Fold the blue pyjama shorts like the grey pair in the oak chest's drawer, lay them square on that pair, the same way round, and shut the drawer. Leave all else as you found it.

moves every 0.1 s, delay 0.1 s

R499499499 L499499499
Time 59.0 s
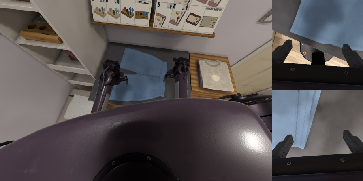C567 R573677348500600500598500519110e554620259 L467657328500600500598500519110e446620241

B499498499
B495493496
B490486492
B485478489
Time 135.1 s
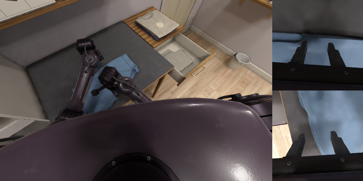C567 R467639306493599508436489576053e541620256 L432638353486598516576500564044e427612262

R501510499 L500511499497500498500
R501511499 L500511500497500498500
R500511499 L501511500498500498500
R500511500 L501511500498500498500
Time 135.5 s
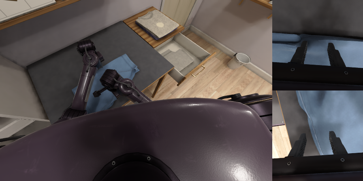C567 R467644306493599508436489576050e543620255 L432644354490599512576500565044e430612262

R501510499 L501511499498500498500
R501508499 L500509499498500498500
R501507499 L501507499
L501503500499500499500
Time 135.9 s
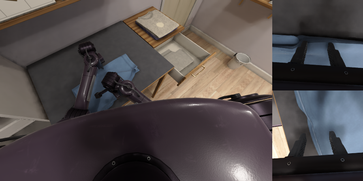C567 R467649306493599508436489576050e544620255 L432648354493599508576500565044e433612263

R500501499
hold
hold
hold
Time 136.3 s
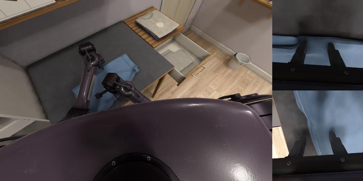C567 R467649306493599508436489576050e544620255 L432649354494600508576500564044e433612263

R501499500
hold
hold
L501498498
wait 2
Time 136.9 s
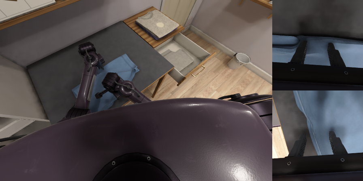C567 R467649306493599508436489576050e544620255 L432649354494599508576500564044e433612263

hold
R501500499 L500500500
R501502499 L500501500
R500504499 L501502499
R500504500500500499500 L501501499
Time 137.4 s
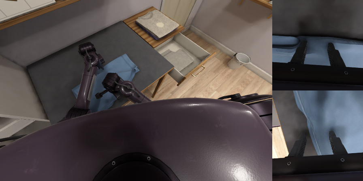C567 R467650306493599508436489576050e544620255 L432650354494599508576500564044e433612263

R501504500 L501500499
R500504499 L500501500
R500504499
R500504500 L501500499
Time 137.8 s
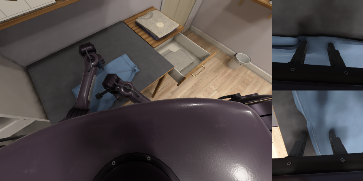C567 R467652306494599508436490576050e545620255 L432650354494600508576500564044e434612263

R501504500 L501501499
R501504500
R501505500 L500501500
R501504500 L500501500
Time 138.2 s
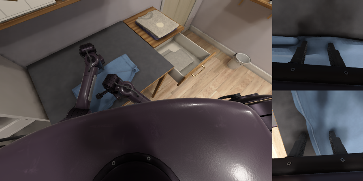C567 R466653306494600508436490576050e544620256 L432651354494599508576500564044e434612263

L500501500
hold
L500501499
hold
L501502500
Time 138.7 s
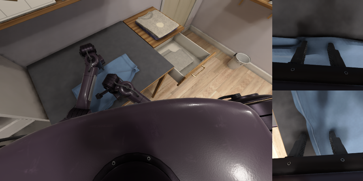C567 R466653306494600508436490576050e544620256 L432651354493599508576500564044e434612263

hold
hold
L500501499
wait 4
L500502499
hold
R500504500501500501495 L501502499500500500493
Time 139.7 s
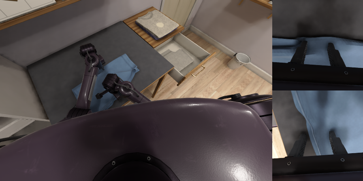C567 R466653306494600508436490576050e544620256 L431652355493599508576500564044e434612263

R500504501
R499504502502500502490 L500502499500500500490
R497503504503500502500 L500503499
R497503505503500502493 L500503499500500499490
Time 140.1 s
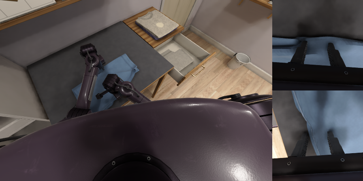C567 R466653307493599509436489576042e544620256 L431652355492599508576501564034e434612264

R497503505 L500502500500500499495
R498503504502500502490 L500501500500500500490
R497503505503500503490 L500501500
R498503504503500502495 L500502500500500500496
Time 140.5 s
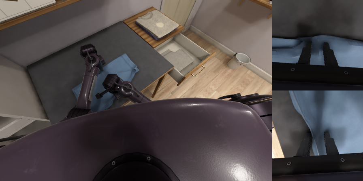C567 R465653308491599511436486576028e545620257 L432652355493599508576500564024e434612264

R498503504503500502500
R498502503502500501493 L500501499500500500495
R497502504
R498502503501500501495 L500502499500500500495
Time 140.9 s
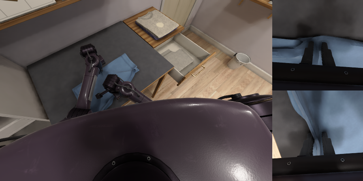C567 R464653309490599513437484576018e545620258 L432652354493599508576500564016e434612263

R498503503
R499502502500500500493 L500502499500500500496
R498502503500500500492
R498503503 L500502500500500500497
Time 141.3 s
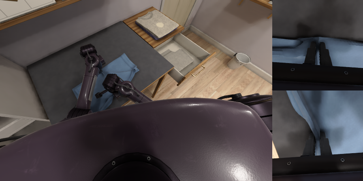C567 R463653310489599513437483575010e545620258 L431652355493599508576500564008e434612263

R498503503
R499503502500500500495
hold
hold
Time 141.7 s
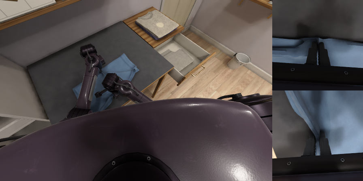C567 R463653311489598513437483575009e544620258 L431652355493599508576500565003e434612263

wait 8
R499504501
hold
R500503500
hold
hold
R500504500
hold
hold
hold
hold
R500503500 L500503499
hold
R500504501 L500502499
hold
hold
R500503500
hold
hold
R500504500
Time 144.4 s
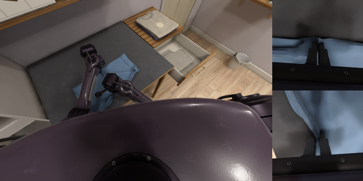C567 R463653311489598513437483575008e544620259 L431652355493599508576500565003e434613263

hold
R500503500
L500503499
hold
hold
R500504500
L500502499
hold
hold
L500503499
hold
R500503500
hold
R500504500
hold
L500502499
hold
L500503500
R500503500
L500503499
hold
R500504500
hold
L500502499
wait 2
R500503500
R500499500e500495502 L500498499e501496500
R500494500e500490502 L500492499e501490500
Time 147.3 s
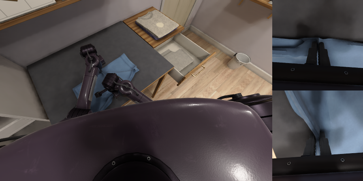C567 R463653311489599513437483575008e544620258 L432653354493599508576500565003e434613263

R500487500e500484501 L500486500e501484501
R501480499e499480500 L500479499e501480501
R501475499e498478500 L501474499e500478502
R501473499e497479501 L501473499e499478503
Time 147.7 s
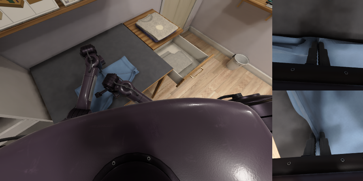C567 R463653310489599513437483575008e545620258 L432652354493599508576500564002e434613262

R500476499e497480501 L501476499e500479503
R500479499e498480501 L500479499e501479502
R501479499e498479501 L500479499e501479502
R501480499e499479500 L501480499e502479501
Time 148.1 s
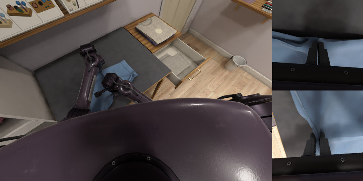C567 R463652310489599513437483575008e545620258 L432651354493599508576500564002e434612262

R501480499e499479500 L501480499e502479502
R501479499e499479500 L501479499e501479502
R501478499e498479500 L500477499e501479502
R501478499e498479500 L500477499e501478502
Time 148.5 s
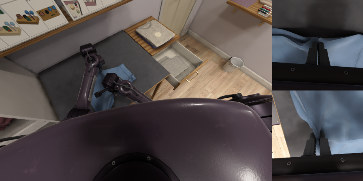C567 R463652310489599513437483575008e544620258 L432651354493599508576500564002e434613262

R501478499e498479501 L501478499e501478503
R501480499e499480501 L501480499e501479502
R501481499e499480501 L501481499e502479502
R501479499e498479500 L501479499e501479502
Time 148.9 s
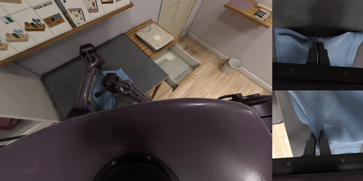C567 R463652310489599513437483575008e545620258 L432652354493599508576500565002e434612262

R501478499e498479500 L501478499e501478502
R501478499e498479500 L501478499e501478502
R501479499e498479501 L501478499e501478502
R501480499e498479501 L501479499e501479502
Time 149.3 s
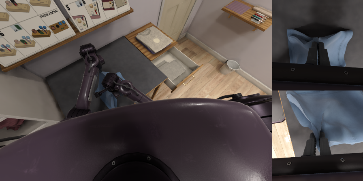C567 R463652310489599513437483575008e545620258 L432651354493599508576500564002e434613262

R501483499e499480501 L501483499e502479502
R501487499e500482501 L501488499e503482501
R501493499e499490501 L501493499e503489501
Re498497500
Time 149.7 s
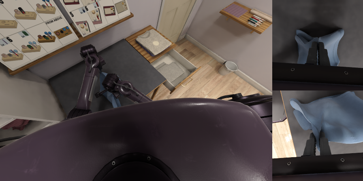C567 R463654310489599513437483575008e545620258 L432654354493599508576500564002e435613262

hold
hold
hold
hold
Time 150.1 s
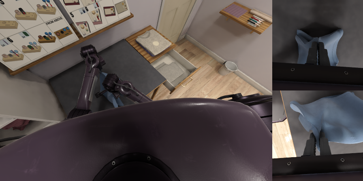C567 R463654310489599513437483575008e545620258 L432653354493599508576500564002e435613262

hold
hold
hold
hold
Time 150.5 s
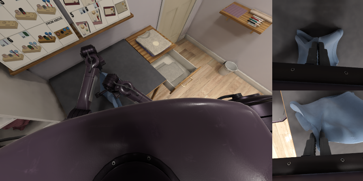C567 R463654310489599513437483575008e545620258 L432653354493599508576500564002e435613262

hold
hold
hold
hold
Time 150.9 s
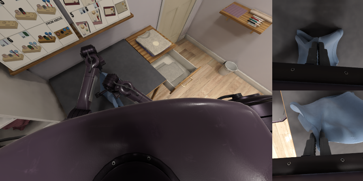C567 R463654310489599513437483575008e545620258 L432653354493599508576500564002e435613262

hold
hold
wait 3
Re502500505
hold
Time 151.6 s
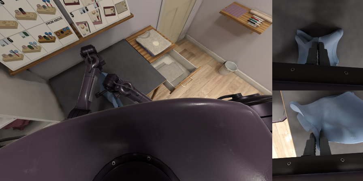C567 R463654310489599513437483576008e546620258 L432653354493599508576500564002e435613262

Re502499509
hold
Re500498509
hold
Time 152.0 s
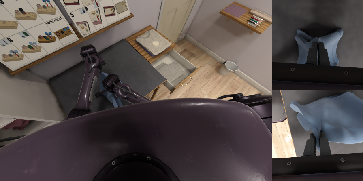C567 R463654310489599513437483575008e547620262 L432653354493599508576500564002e435613262

Re498498511
hold
R501498499e497498511 L500498498
R504496501e498498508 L497496496
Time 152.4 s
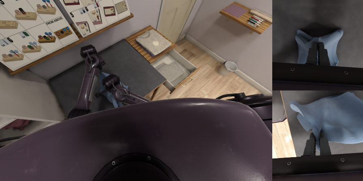C567 R463654310489599513437483575008e547619266 L432653354493599508576500564002e435613262

R506493504501499500500e501499504 L494494494
R504492502e500500502 L495493495
R501492500e498499503 L498492498
R500491500e497499503 L499492499500499500500
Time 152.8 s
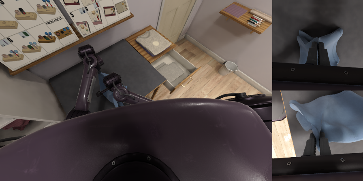C567 R464652311489598514436482575008e547619267 L430651352493599508576500565002e433613261

R500491500 L499492499
R500491500500499500500 L499492499
R500490499 L499491499500499500500
R501490499500499500500 L499491498
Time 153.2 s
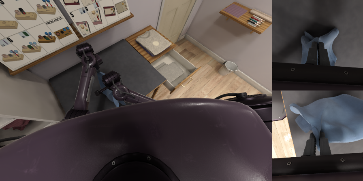C567 R464648312489598514435482574008e547618269 L429648352493599508576500565002e432612261

R501490500500498500500 L499491498500499500500e501500500
R501490501500498500500 L499491498500498500500
R501491501500498500500 L499492498501498500500
R502491501500498500500 L498492499501498501500
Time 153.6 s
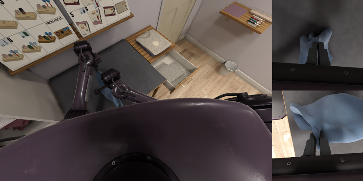C567 R464644312488598513433482573008e546618270 L428645352493599508574500567002e432613261

R502491501500498500500 L498492498500497500500
R502492502500498500500 L499492498500497500500
R502493502500497500500 L499494498500498500500
R502494501500497500500 L498494498500498500500
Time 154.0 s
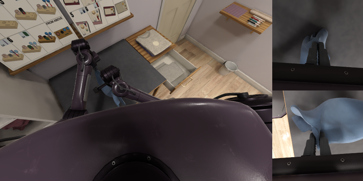C567 R464641314488598513431483570008e546618271 L427642352493599508572500570002e430612262

R502495502500497500500 L498494498500497500500
R503495503500496500500 L498495498500496500500
R504496504501495500500 L499496498501495500500
R506496506501494499500 L499496498501494500500
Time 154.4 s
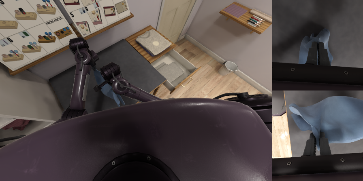C567 R465639315487598512427483566008e545618271 L426640351493599507568499573002e429612262

R508496507502493499500 L499496497501493499500
R508496508502492499500 L498496497502492499500
R509496510502491498500 L499496497503491499500
R509496511503491498500 L500497497503491499500
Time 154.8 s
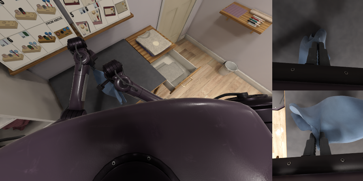C567 R468638319488598513420482557008e546618271 L424639351493599509559497581002e428612261

R510497512503490498500 L500497496502490498500
R511497513503490499500 L501497496503490498500
R510497513503490499500 L501497496503490499500
R510497513503490499500 L502497496503490499500
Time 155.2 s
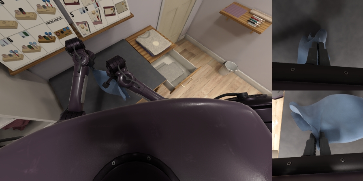C567 R472637325488598515412482544008e547618270 L424638349495599512546491588002e428613259

R510498513503490499500 L503498496503490499500
R509498512503490499500 L503499495502491499500
R509499511503491499500 L503498495502491499500
R509499510503492499500 L504498496502492500500
